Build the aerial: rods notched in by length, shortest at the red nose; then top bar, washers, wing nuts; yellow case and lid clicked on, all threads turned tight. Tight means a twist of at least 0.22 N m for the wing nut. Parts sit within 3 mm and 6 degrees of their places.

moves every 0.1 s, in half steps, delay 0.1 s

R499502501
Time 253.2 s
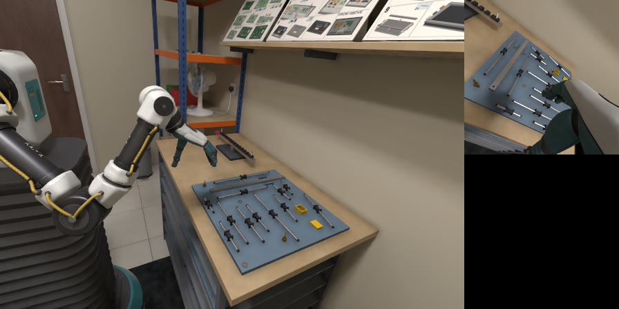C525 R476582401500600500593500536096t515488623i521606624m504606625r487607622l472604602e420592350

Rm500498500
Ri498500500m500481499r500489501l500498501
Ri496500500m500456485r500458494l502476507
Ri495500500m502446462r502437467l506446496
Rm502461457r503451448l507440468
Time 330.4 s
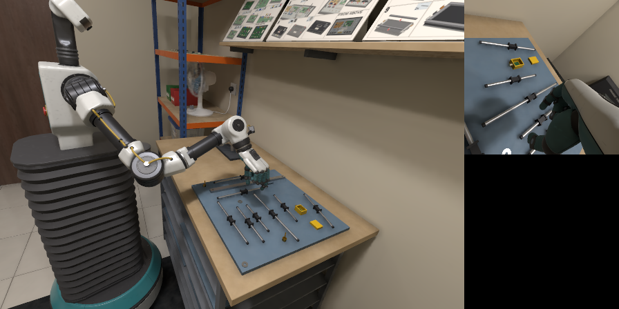C525 R530609413500600500582501443027t515518624i515576625m507543574r490540566l478539560e441591395

R510550422500528500500
R505562450500522500500
R502554477
R500534492499506499500
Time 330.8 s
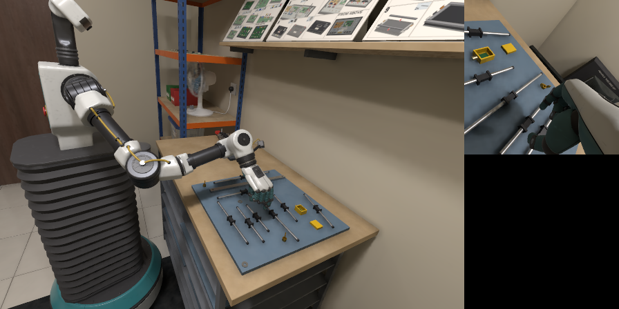C525 R533618400500600500570500429027t515518624i515576625m507543574r490540566l478539560e440589390

hold
R498508496
hold
hold
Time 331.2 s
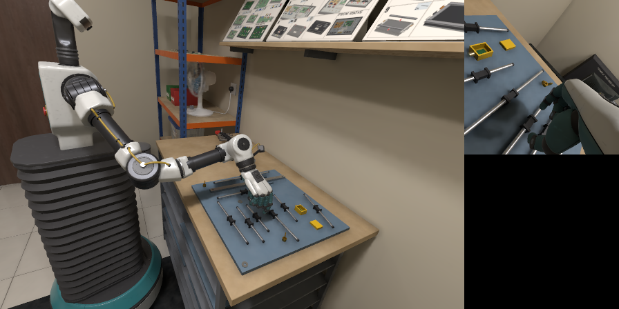C525 R533621399500600500569500428027t515518624i515576625m507543574r490540566l478539560e439591392

hold
hold
hold
R500504497
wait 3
R500520494501498501500
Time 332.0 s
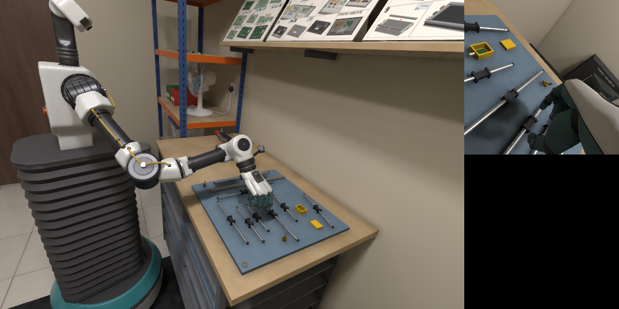C525 R533621400500600500569499428027t515518624i515576625m507543574r490540566l478539560e439591392

R501536493
R500544492
R500534494
R498520496
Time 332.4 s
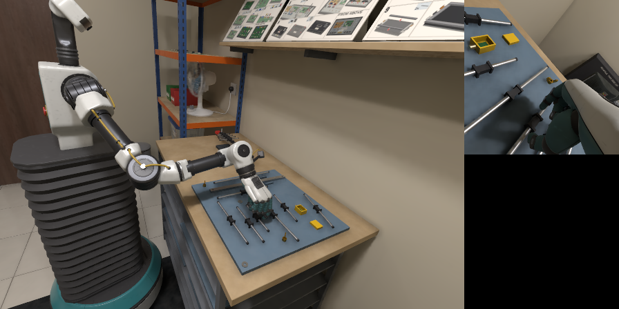C525 R533627399499600500570500428027t515518624i515576625m507543574r490540566l478539560e438593393

hold
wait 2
R500504497t500505500i500495500
hold
Ri500495500
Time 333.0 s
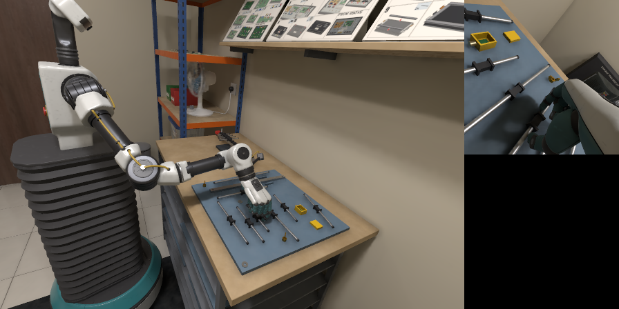C525 R533628399500600500570500428025t515519624i515575625m507543574r490540566l478539560e438594393

Rt500504500i500495500
Ri500495500
R498504496t500504500i500494500
Rt500501500i500498500
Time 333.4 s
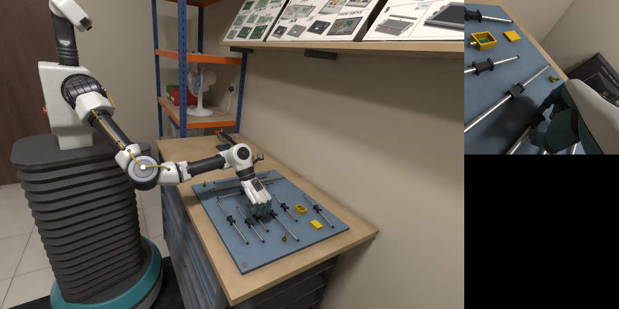C525 R533628399500600500570500428017t515524624i515569626m507543574r490540566l478539560e438594394

Rt501505499i501494498m500500499r500501499l501501499
Rt501510498i501490497m500500497r500500497l501500497
Rt501511497i501489497r500500497l501500497
Rt501512497i502489497m500500497r500500497l501500497
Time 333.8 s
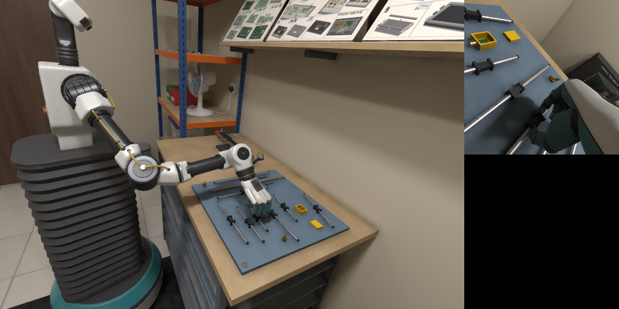C525 R533628399500600500570500428016t515524624i515567625m507543573r490540565l479539559e438594393

R500498497m500500497r500500497l501500497
R499488499m500500497r500500497
R496474510500496500500i501488497m500500497r500500497l500500498
R491464527500492500500
